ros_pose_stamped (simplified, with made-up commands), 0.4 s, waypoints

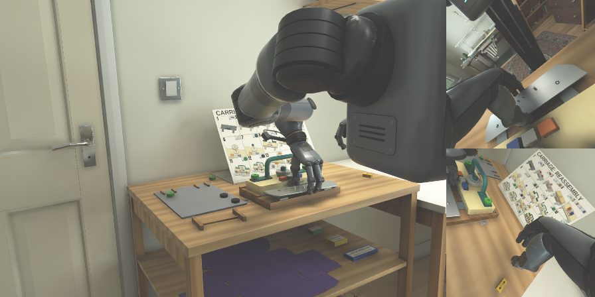R 703 -269 123, 0 -1 -100, 70 72 -1, 31, tips 17 23 124, 26 70 125, 6 71 125, -13 40 66. L 538 -5 45, 0 -1 -100, 98 22 -1, 51, tips 17 -9 123, 26 -76 125, 6 -76 125, -14 -43 56. Base. Camera -379 467 356, 96 -23 -18, -24 -97 -4
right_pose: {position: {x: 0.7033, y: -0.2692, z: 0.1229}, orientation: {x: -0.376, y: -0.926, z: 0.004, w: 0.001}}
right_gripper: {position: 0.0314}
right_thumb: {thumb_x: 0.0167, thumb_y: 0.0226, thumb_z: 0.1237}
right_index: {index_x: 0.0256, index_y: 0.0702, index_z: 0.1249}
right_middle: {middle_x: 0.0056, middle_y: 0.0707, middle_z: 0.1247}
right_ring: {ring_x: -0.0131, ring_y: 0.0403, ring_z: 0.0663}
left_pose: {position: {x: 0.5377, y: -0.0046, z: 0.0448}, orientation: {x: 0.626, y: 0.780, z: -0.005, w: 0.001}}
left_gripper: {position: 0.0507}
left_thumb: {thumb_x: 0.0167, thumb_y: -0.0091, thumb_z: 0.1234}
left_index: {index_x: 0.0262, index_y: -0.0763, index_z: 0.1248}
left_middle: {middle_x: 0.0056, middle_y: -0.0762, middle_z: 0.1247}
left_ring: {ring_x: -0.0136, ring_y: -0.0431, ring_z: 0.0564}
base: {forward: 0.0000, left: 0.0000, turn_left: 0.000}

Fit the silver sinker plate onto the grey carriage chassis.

right_pose: {position: {x: 0.7033, y: -0.2691, z: 0.1229}, orientation: {x: -0.376, y: -0.926, z: 0.004, w: 0.001}}
right_gripper: {position: 0.0313}
right_thumb: {thumb_x: 0.0169, thumb_y: 0.0228, thumb_z: 0.1238}
right_index: {index_x: 0.0253, index_y: 0.0697, index_z: 0.1249}
right_middle: {middle_x: 0.0056, middle_y: 0.0708, middle_z: 0.1246}
right_ring: {ring_x: -0.0134, ring_y: 0.0404, ring_z: 0.0657}
left_pose: {position: {x: 0.5377, y: -0.0046, z: 0.0500}, orientation: {x: 0.626, y: 0.780, z: -0.004, w: 0.002}}
left_gripper: {position: 0.0361}
left_thumb: {thumb_x: 0.0183, thumb_y: -0.0281, thumb_z: 0.1214}
left_index: {index_x: 0.0253, index_y: -0.0673, index_z: 0.1235}
left_middle: {middle_x: 0.0056, middle_y: -0.0672, middle_z: 0.1224}
left_ring: {ring_x: -0.0134, ring_y: -0.0427, ring_z: 0.0568}
